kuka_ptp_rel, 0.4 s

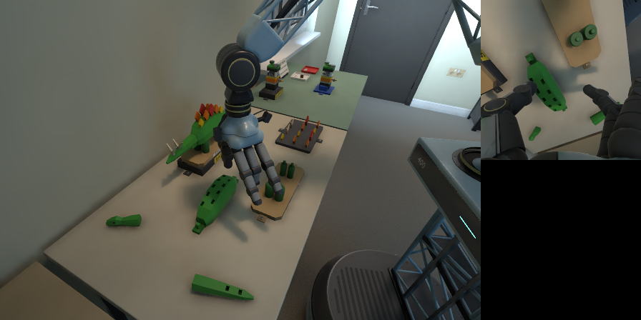R joints 30 33 35 114 -24 43 -111, 642 -10 122, -4 4 -100, -65 76 6, 89, tips 0 -58 176, 30 125 157, 0 54 178, -30 121 160. Torso joints 480. Base. Camera 586 510 569, 8 -79 -61, -99 -12 2

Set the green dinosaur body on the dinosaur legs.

PTP_REL {A1 -0.20, A2 6.74, A3 3.85, A4 -7.56, A5 -6.66, A6 5.46, A7 -18.62}
GRIP(88.2)
SET_thumb({thumb_x 0.0, thumb_y 1.0, thumb_z 0.0})
